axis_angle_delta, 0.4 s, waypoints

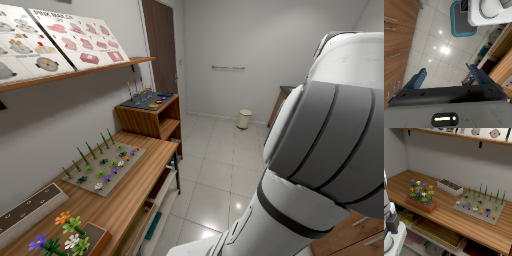R 299 -304 527, 1 0 -100, 0 100 0, 110. Base. Camera 5 132 766, 81 -18 -56, -21 -98 0

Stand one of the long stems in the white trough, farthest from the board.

position: 0.4 -0.1 -0.1; rotation: 0.33 0.94 0.03 0.3
base: 6.6 -0.1 -0.3
